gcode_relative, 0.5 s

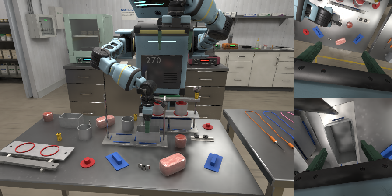R 444 -60 95, 0 0 -100, 100 1 0, 92. L 495 56 503, 0 0 -100, 0 100 0, 110. Base. Camera 1336 8 587, -93 -8 -35, -8 100 0

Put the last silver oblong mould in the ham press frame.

T1 G91 G1 X-11.9 Y-54.7 Z36.7 A0.1 B-0.2 C-21.5 S91.7
